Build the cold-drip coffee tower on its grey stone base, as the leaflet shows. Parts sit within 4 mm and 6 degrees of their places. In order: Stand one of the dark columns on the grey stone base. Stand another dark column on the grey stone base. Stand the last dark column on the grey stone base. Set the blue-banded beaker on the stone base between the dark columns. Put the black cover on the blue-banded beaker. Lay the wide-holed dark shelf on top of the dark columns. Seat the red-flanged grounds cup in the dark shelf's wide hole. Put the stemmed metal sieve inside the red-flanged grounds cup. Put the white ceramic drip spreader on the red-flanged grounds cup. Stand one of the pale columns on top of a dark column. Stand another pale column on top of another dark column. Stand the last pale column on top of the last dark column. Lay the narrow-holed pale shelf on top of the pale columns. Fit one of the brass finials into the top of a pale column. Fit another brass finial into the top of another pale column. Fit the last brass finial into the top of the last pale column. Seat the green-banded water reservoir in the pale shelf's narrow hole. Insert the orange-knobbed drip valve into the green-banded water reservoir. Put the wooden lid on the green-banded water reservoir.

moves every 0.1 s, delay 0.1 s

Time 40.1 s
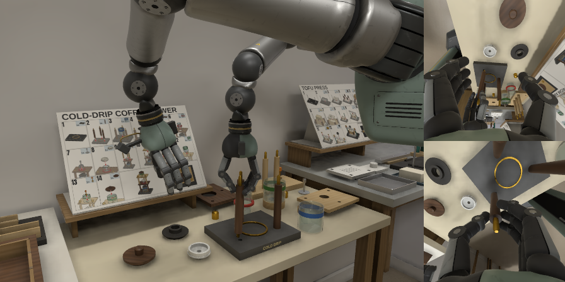C512 R512573454500600501600500502017t500484645i523513645m500519647r477513645e554467506 L468561441522597514448500586090t500555645i523447647m500447647r477447647e479467365

hold
hold
hold
R503499500
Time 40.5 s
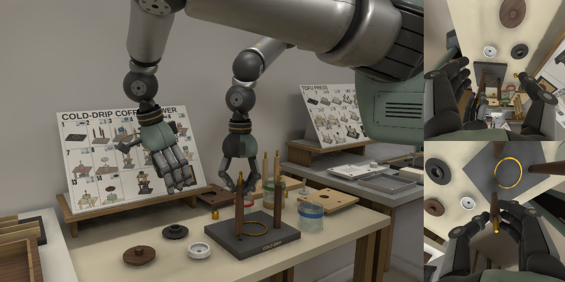C512 R512573454500600501600500502017t500484645i523513645m500519647r477513645e554467507 L468561441522597514448500586090t500555645i523447647m500447647r477447647e479467365

R505500500
R506501500
R505501500
R503501500
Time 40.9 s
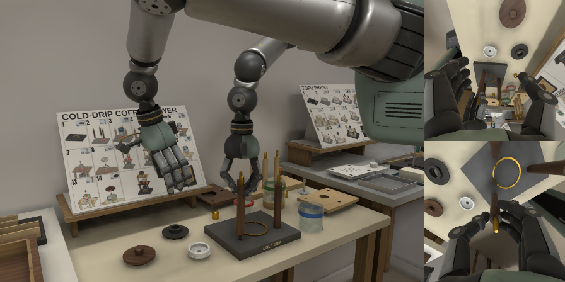C512 R514574454500600501600500502017t500484645i523513645m500519647r477513645e554467507 L468561441522597514448500586090t500555645i523447647m500447647r477447647e479467365

R501502500
R501502500
R502503500
R502504500
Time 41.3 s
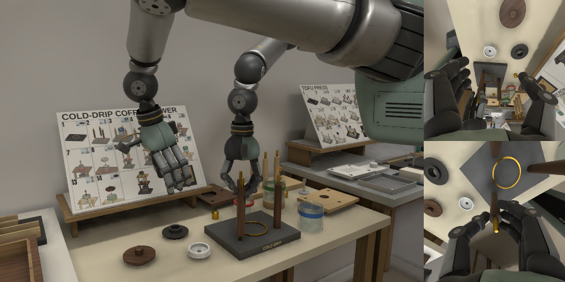C512 R514575454500600501600500502017t500484645i523513645m500519647r477513645e554468507 L468561441522597514448500586090t500555645i523447647m500447647r477447647e479467365

R502504500
R501504501
R501504501
R501504500
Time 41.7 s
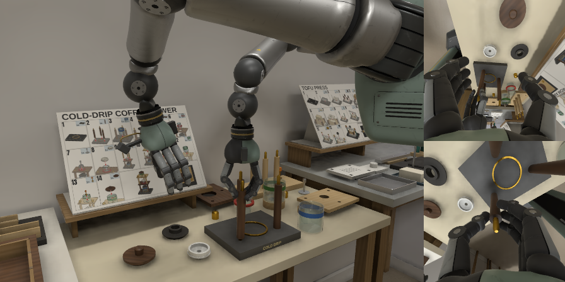C512 R514577454500600501600500502017t500484645i523513645m500519647r477513645e553469507 L468561441522597514448500586090t500555645i523447647m500447647r477447647e479467365

R502504500
R502504500
hold
R502499500
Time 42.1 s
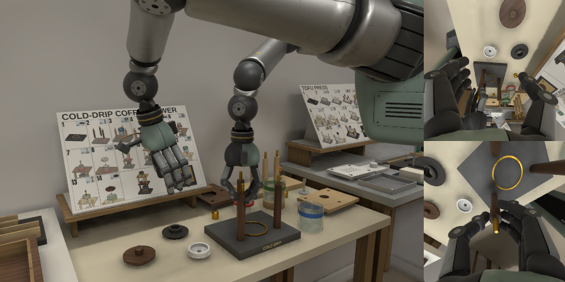C512 R514579454500600501600500502017t500484645i523513645m500518647r477513645e553470507 L468561441522597514448500586090t500555645i523447647m500447647r477447647e479467365

hold
R501499501
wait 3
Rt500503499m500493498
R501498500t500501500m500498500
Rt500499500m500501500
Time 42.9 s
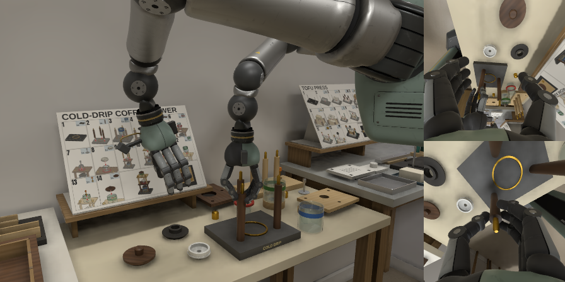C512 R514579454500600501600500502017t500483645i523513645m500519647r477513645e553470507 L468561441522597514448500586090t500555645i523447647m500447647r477447647e479467365

Ri500501500r500501500
R502499500i500502500m500501499r500502500
R502498500t500499500
R502489500t500496500i500504500m500503500r500504500
R502480500t500493500i500507501m500505500r500507501
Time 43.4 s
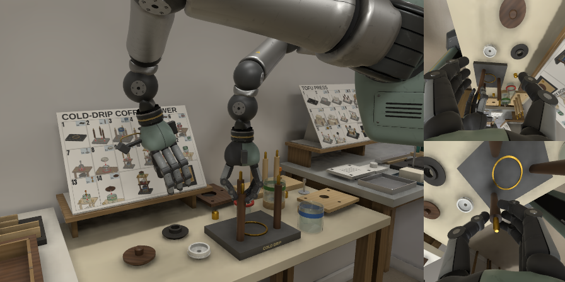C512 R514578454500600501600500502021t500482645i523515645m500521647r477515645e553469507 L468561441522597514448500586090t500555645i523447647m500447647r477447647e479467365

R502475500i500507501m500504500r500507501
R502473501i500506501m500501500r500506501
R501468501501504500500
R503466501502509499500
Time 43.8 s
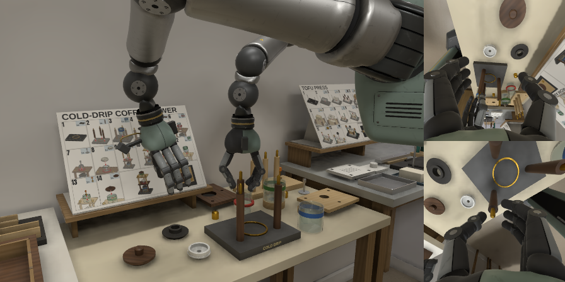C512 R514567454500600501600500501031t500476645i523522646m500524647r477522646e556462508 L468561441522597514448500586090t500555645i523447647m500447647r477447647e479467365

R511470505502513498500t500496500i500505500m500503500r500505500e507481501
R521479510502517498500t500492500i500508500m500507500r500508500e511477505
R531491516503519499500t500490500i500510500m500510500r500510500e512485513
R538502519503518499500t500488500i500511500m500511500r500511500e510498519
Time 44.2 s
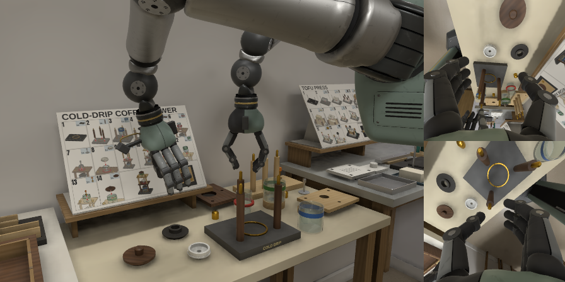C512 R518556456502600503598499483037t500472645i523527647m500527647r477527647e559455509 L467561441522597514448500586090t500555645i523447647m500447647r477447647e479467365

R540508520503518498500t500488500i500511500m500511500r500511500e509503521
R540508520503518498500t500488500i500512500m500511500r500512500e511495516
R539508520503518498500t500488500i500512500m500512500r500512500e512494516
R540507520503518498500t500487500i500512500m500512500r500512500e511500519
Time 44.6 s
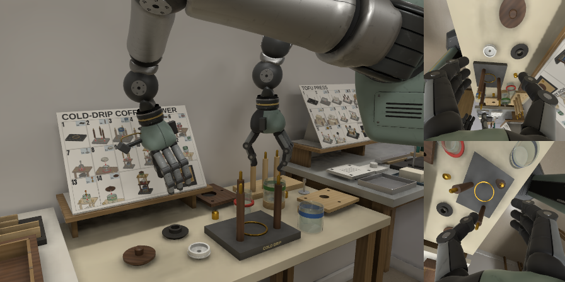C512 R535559464505600507590498457063t500459645i523540647m500540647r477540647e564453517 L468561441522597514448500586090t500555645i523447647m500447647r477447647e479467365

R541508520503519498500i500509500r500509500e511505521
R539508520503518498500
R537510519503518498500
R535512518503518498500
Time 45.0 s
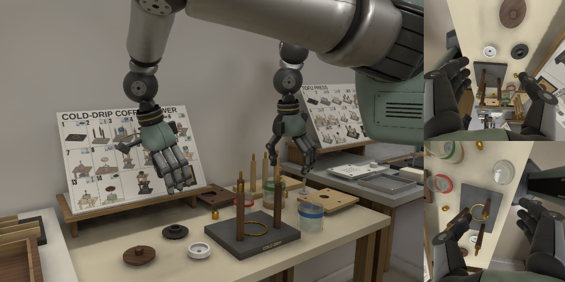C512 R552562472510599509575499434086t500448645i523552647m500551647r477552647e569454525 L468561441522597514448500586090t500555645i523447647m500447647r477447647e479467365

R531516516503518498500
R527521514503516499500
R522532510501510499500
R518540508e495531506
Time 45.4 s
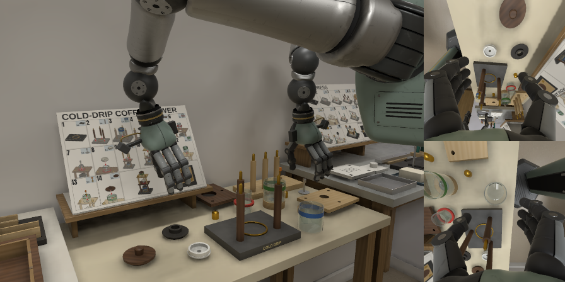C512 R565569479514598510555501416087t500447645i523552647m500551647r477552647e572460532 L468561441522597514448500586090t500555645i523447647m500447647r477447647e479467365

R511536505
R504527502
R502515500
hold
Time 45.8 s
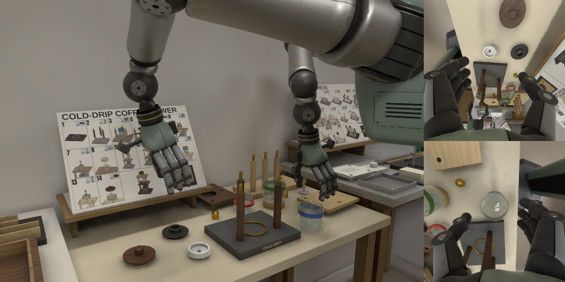C512 R570584481515598510552500415087t500447645i523552647m500552647r477552647e570472534 L468561441522597514448500586090t500555645i523447647m500447647r477447647e479467365

hold
hold
R501507501 L501501503499496500500t500495500i500503500m500503500r500503500
R500516501t500502500i500499500r500499500 L501504507498491500500t500492500i500507500m500507500r500507500
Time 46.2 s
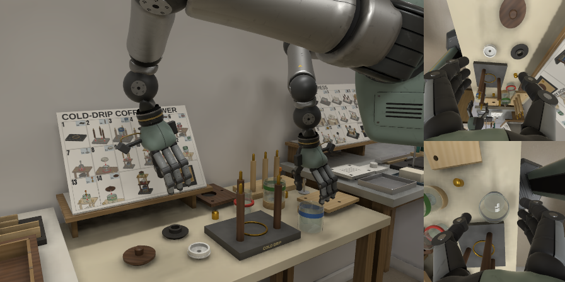C512 R570586481515598510552500415087t500447645i523552647m500552647r477552647e569473534 L468561441522597514448500586090t500555645i523447647m500447647r477447647e479467365

R501521500i500500499m500501500r500500499 L501507510498486500500t500489500i500510500m500510500r500510500
R501522500500500501500t500506500i500498500m500499500r500498500 L501509511497483501500t500491500i500511500m500511500r500511500
R501519500t500501499i500499500m500501499r500499500 L501509512497482501500t500493500i500511500m500511500r500511500
R501514500t500503499i500496500m500497499r500496500 L501509513497481501500t500495500i500505500m500505500r500505500
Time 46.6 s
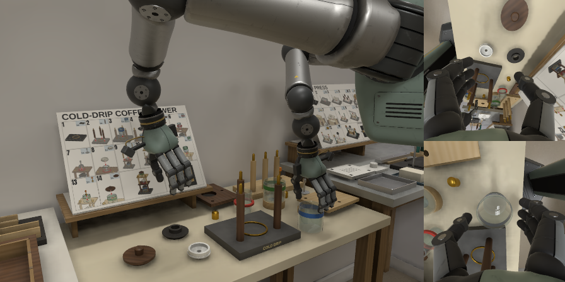C512 R570594481515598510552500415085t500449645i523552646m500552647r477552646e568481533 L467564444519597514433502574071t500546645i523457647m500457647r477457647e478469367

R502507500t500505500i500493500m500494500r500493500 L501509513497481501500t500495500i500505500m500505500r500505500
Rt500508500i500490500m500491500r500490500 L501509513497482500500
Rt500509500i500489500m500489500r500489500 L501509512497482500500t500496500i500503500m500503500r500503500
Rt500502500i500489500m500489500r500489500 L501509512497481501500t500498500i500501500m500501500r500501500
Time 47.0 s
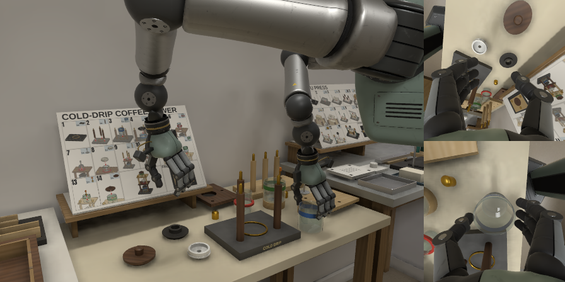C512 R570598481515598510552501415075t500454645i523545646m500546647r477545646e567484533 L467569450514598514415505553059t500540645i523464647m500464647r477464647e477472372

Rt500497500i500499500m500499500r500499500 L501509513497481501500t500493499i500504500m500504500r500504500e498503518
Rt500503500i500500499m500497500r500500499 L501509512497482501500t500497500i500501500m500501500r500501500e498504518
Rt500512499i500498499m500495499r500498499 L501509513497482501500t500496500i500502500m500502500r500502500
R501498501t500514499i500495500m500494500r500495500 L501509513497482500500t500501500i500499500m500499500r500499500
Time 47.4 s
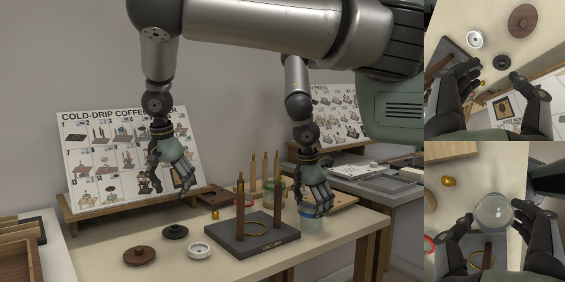C512 R570598481515598510552501415071t500454645i523538646m500543647r477539646e567484533 L467573456509599513403506523052t500536645i523466647m500466647r477466647e476475380

R501488500t500516498i500492500m500489499r500491500 L501509512497482500500t500501500
R501476500i500491499m500487499r500490499 L500509512497481501500
R500462500t500515498r500490499e507467503 L501509512497481501500
R497452501i500492499e511458503 L501509513497481501500
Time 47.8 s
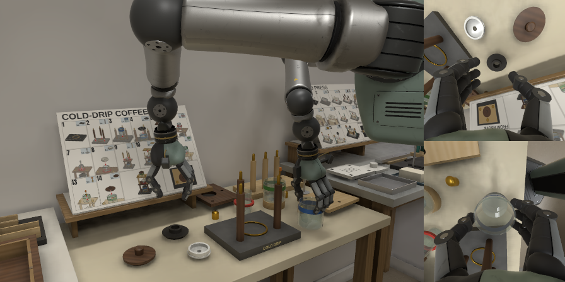C512 R570593481515598510552501415069t500457645i523536646m500543647r477538646e568480534 L467578461506599510400506498052t500536645i523466647m500466647r477466647e476478385

R488450506501496500500t500516498 L501509513497481501500
R477455511501493499500 L501510512497482500500
R466461515500490499500 L500510512497482500500
R460466516500489500500 L500510512497482501500
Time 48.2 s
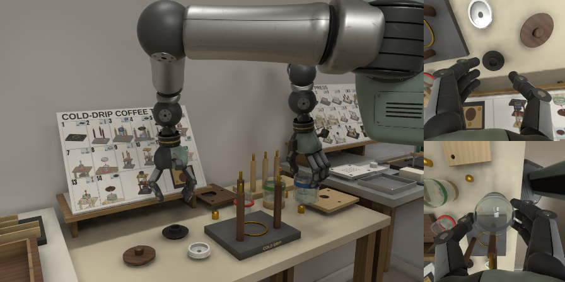C512 R564573484514598511557501418068t500456645i523536646m500542647r477537646e574462534 L467582466503600507405505470053t500536645i523466647m500466647r477466647e476482394

R458468512500488500500e505473490 L500510511496482501500
R457466504500487500500e500464477 L500511510496481501500
R460465492500487500500e494466469 L501513509497483501500
R464465480501487500500e490475467 L501516508498486500500
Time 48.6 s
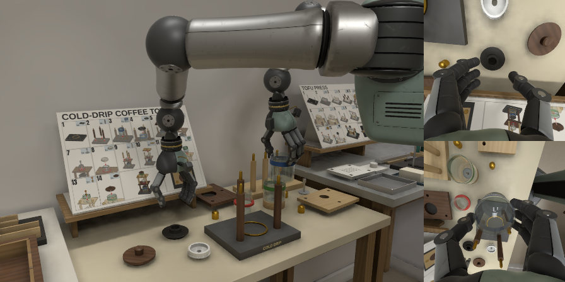C512 R546559490513598513570500429068t500456645i523536646m500542647r477537646e576449530 L467587472501600502417502445053t500536645i523466647m500466647r477466647e478486403

R468468469501487501500e486482464 L501521506499492500500
R472475463500487501500e484488463 L500522504
R476493463500489500500e479499464 L501513501
R480514467500491500500e475512467 L502504500
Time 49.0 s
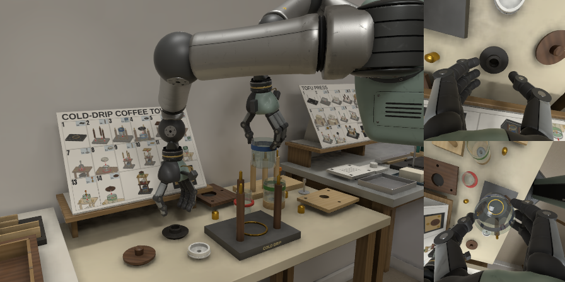C512 R531546479510598516583501444068t500456645i523536646m500542647r477537646e571440515 L467596474501600500425500434053t500536645i523466647m500466647r477466647e480492409

R488535480500494500500e476524480 L501499500
R495549492e478532491
R500555499e481535497
R502555501e483536497
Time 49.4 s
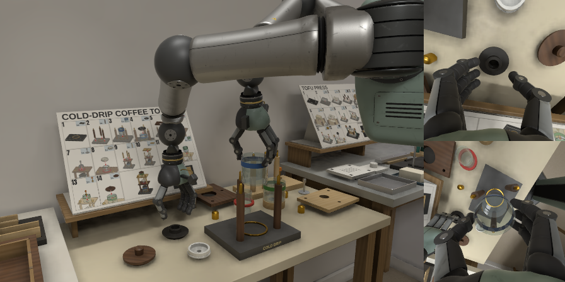C512 R524559469509598517588500452068t500456645i523536646m500542647r477537646e560449505 L467597474500600500425500434053t500536645i523466647m500466647r477466647e480493409

R502552501e485535497
R502547500e487539500
R502537500e491538505
R502526500
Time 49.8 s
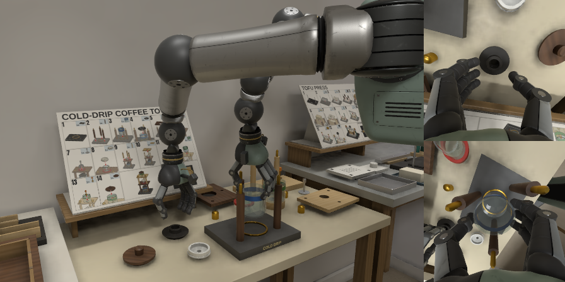C512 R524582469509598517588500452068t500456645i523536646m500542647r477537646e553465504 L467597474500600500425500434053t500536645i523466647m500466647r477466647e480493409

R501512501
R502503500500500501500
hold
hold
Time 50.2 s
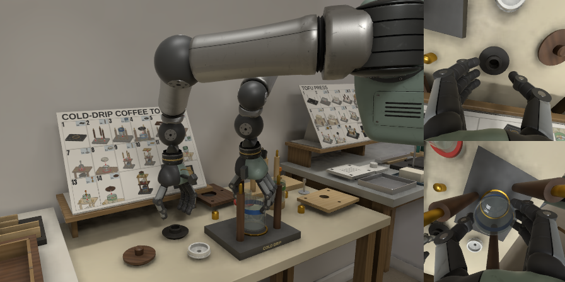C512 R524589469508598517588500452068t500456645i523536646m500542647r477537646e552472505 L467597474500600500425500434053t500536645i523466647m500466647r477466647e480493409

hold
hold
hold
L502499501
hold
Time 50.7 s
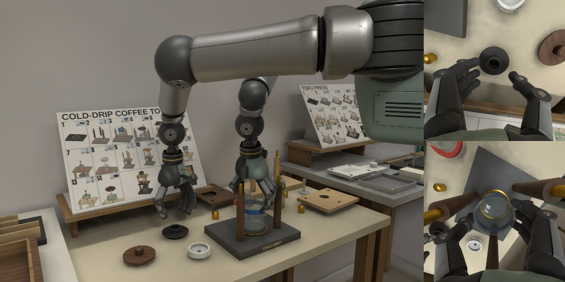C512 R524589469508598517588501452068t500456645i523536646m500542647r477537646e552472505 L467597474500600500425500434053t500536645i523466647m500466647r477466647e480493409

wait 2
R501500500
R501501499
R501503499
R502503500
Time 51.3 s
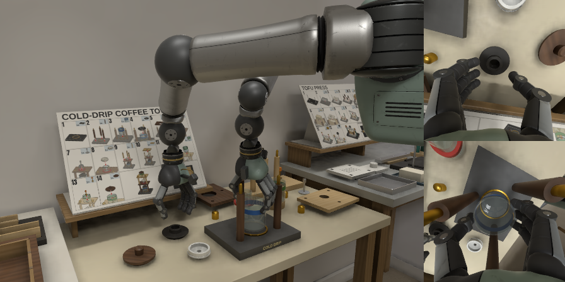C512 R524590469508598517588501452068t500456645i523536646m500542647r477537646e551472504 L467597475500600500425500434053t500536645i523466647m500466647r477466647e480493409

R502503500
R502503500
R501504500
R501503500
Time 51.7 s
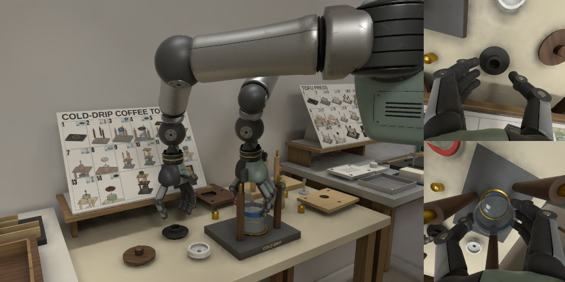C512 R524592469508598517588501452068t500456645i523536646m500542647r477537646e551473504 L467597475500600500425500434053t500536645i523466647m500466647r477466647e480493409

R501498500
hold
R501499500
hold
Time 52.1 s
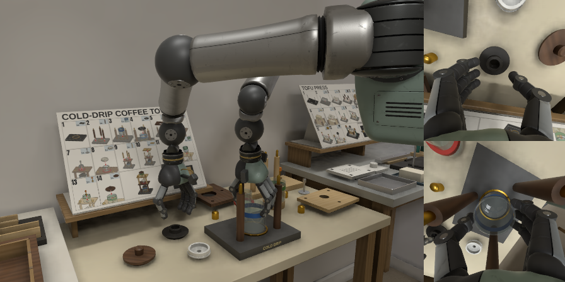C512 R524592469508598517588501452068t500456645i523536646m500542647r477537646e551474504 L467597475500600500425500434053t500536645i523466647m500466647r477466647e480493409

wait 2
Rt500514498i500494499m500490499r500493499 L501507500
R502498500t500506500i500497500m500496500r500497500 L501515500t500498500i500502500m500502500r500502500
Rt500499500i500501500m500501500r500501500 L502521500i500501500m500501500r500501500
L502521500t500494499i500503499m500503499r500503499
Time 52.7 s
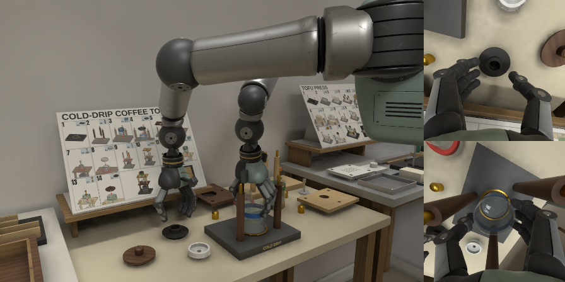C512 R524592469508598517588501452069t500456645i523536646m500542647r477537646e551474504 L467600475501600500424500434052t500536645i523466647m500466647r477466647e481495410

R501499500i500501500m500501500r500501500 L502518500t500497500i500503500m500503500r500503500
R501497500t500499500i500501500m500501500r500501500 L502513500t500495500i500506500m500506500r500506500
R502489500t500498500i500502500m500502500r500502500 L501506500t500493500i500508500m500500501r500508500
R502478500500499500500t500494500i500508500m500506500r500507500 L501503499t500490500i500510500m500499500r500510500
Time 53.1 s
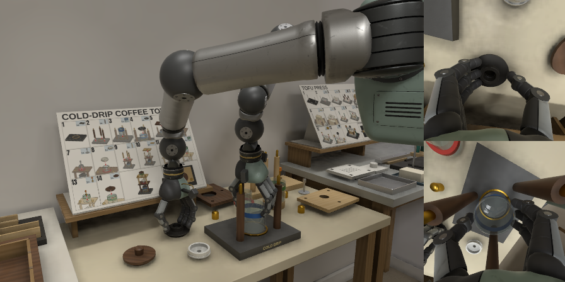C512 R524591469508598517588501452073t500454645i523538646m500544647r477539647e552472504 L467609475501600500424500434043t500531645i523471646m500470647r477471646e482500412

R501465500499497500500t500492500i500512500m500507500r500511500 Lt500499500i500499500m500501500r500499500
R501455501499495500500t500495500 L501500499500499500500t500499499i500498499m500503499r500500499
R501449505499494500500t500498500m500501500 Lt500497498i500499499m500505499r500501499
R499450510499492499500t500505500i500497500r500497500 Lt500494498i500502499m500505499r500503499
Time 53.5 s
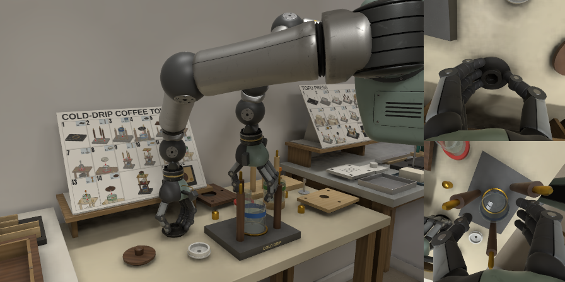C512 R524578469507598516590501456085t500448645i523548646m500550647r477548647e555464507 L467609475501600500425501434038t500526644i523474646m500470646r477473646e482500412

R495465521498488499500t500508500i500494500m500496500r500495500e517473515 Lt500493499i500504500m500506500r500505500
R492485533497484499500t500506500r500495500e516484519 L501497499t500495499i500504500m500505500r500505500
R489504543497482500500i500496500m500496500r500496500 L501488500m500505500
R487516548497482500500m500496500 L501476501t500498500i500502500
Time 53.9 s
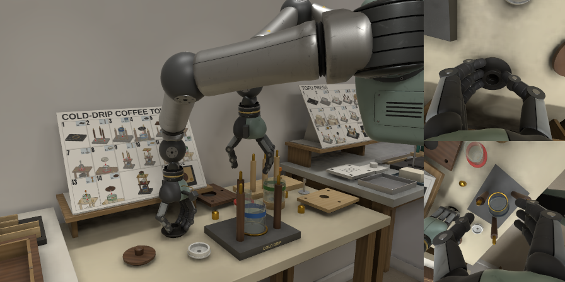C512 R522563478506599514596499472077t500453645i523544646m500548647r477545647e562452513 L467609474501600500425501434030t500521643i523477646m500474646r477475646e482500412

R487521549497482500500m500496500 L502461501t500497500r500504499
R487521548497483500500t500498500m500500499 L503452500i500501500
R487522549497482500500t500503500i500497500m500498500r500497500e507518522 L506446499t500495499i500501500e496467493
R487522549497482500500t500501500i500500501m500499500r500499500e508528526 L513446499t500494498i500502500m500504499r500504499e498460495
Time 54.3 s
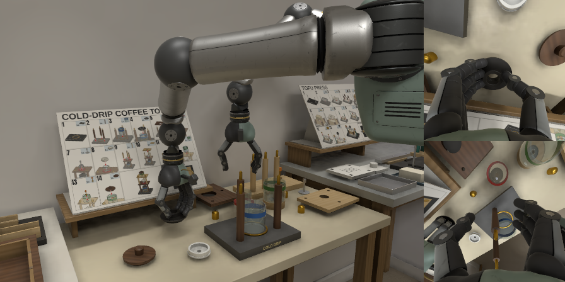C512 R516571499503599510600497499073t500454645i523542646m500544647r477543647e567456523 L467595475500600500425500434030t500522644i523479645m500475647r477476646e480492408

R487522549497482500500t500502500i500499500r500499500e508532525 L524452498500495500500t500493498m500505499e500460495
R487522550497483501500i500501500m500499500r500501500e507534521 L535459498499489500500r500505499e503460498
R487522550498482501500m500499500e505535517 L544466497499487500500t500493498i500502500m500506499r500506499e504468498
R487521548498482500500e502534511 L549472497500487500500t500493498e505474500
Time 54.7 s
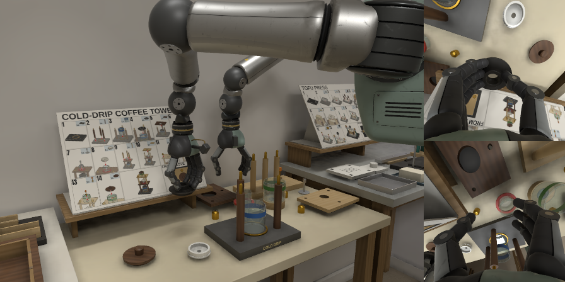C512 R510581520502600506597497525071t500455645i523541647m500543647r477542647e571468534 L476574474500600501430500428029t500521644i523481645m500475647r477476646e480474405

R486521548497483500500e498533504 L552475497500487499500m500507499e506476503
R487520545497484501500e495532498 L551476496499487499500t500492498e507479506
R490517536499486501500e492526494 L550476497499487499500e509478509
R493512526499490501500e491521491 L551477497500486499500e510479510
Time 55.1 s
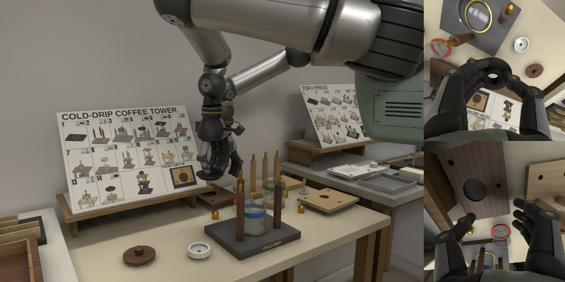C512 R505591541501600501587499549070t500455645i523542647m500543647r477542647e571482537 L497563472500600500446500416028t500521644i523482645m500475647r477476646e482464404

R497505513500495500500e493513492 L551483497500485499500
Re495507495 L549494496500485500500
L536517497500490500500
R501498499500500501500 L521538499
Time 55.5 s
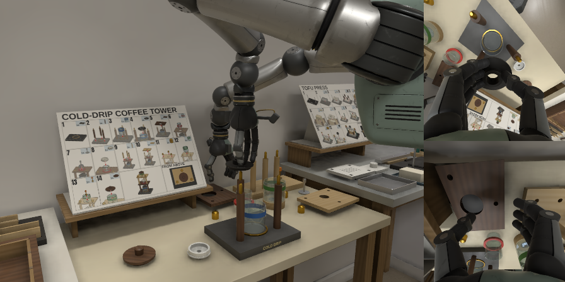C512 R503595549501600500582499557070t500455645i523542647m500543647r477542647e569487535 L519556469499600500465500406028t500521644i523482645m500475647r477476647e486458409

L510551499
L502547500e497531512
L500536499
L501525498e497523503
